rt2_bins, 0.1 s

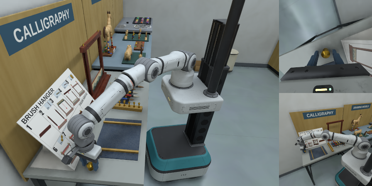R 629 496 24, -1 0 -100, 85 -52 -1, 47. Base. Camera 508 957 687, -14 -82 -56, -99 16 2

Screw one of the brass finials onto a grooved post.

0 128 128 128 128 128 128 239 128 128 128
